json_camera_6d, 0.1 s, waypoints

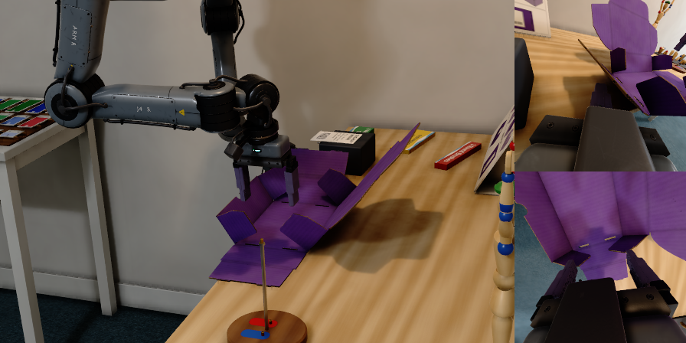R 23 47 1627, 12 90 41, 90 8 -43, 94. L 126 9 1968, 63 37 -68, -77 18 -62, 0. Base. Camera 730, -5 -94 -35
{"right": {"position": [0.023, 0.047, 1.627], "rotation": [0.424, -0.423, 0.801, 0.898, 0.077, -0.434], "gripper": 0.094}, "left": {"position": [0.126, 0.009, 1.968], "rotation": [0.110, -0.910, -0.399, -0.767, 0.178, -0.616], "gripper": 0.000}, "base": [0.000, 0.000, 0.000]}

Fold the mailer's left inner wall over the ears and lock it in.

{"right": {"position": [0.022, 0.047, 1.623], "rotation": [0.345, -0.422, 0.838, 0.933, 0.055, -0.356], "gripper": 0.094}, "left": {"position": [0.126, 0.008, 1.968], "rotation": [0.110, -0.910, -0.399, -0.767, 0.178, -0.616], "gripper": 0.000}, "base": [0.000, 0.000, 0.000]}
